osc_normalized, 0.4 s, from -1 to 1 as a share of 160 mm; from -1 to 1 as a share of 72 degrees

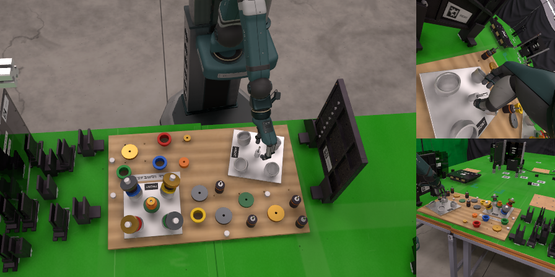R 521 9 84, 4 -13 -99, 99 17 2, 42, tips 15 19 124, 21 75 126, 4 76 125. Base. Camera 1157 -405 1448, -46 15 -88, 22 97 6

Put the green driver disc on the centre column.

[0.304, -0.172, 0.209, 0.033, -0.004, -0.093, -0.38, 0.000, -0.018, 0.000, 0.000, 0.016, 0.000, 0.000, 0.016, 0.000, 0.000, 0.000, 0.000]
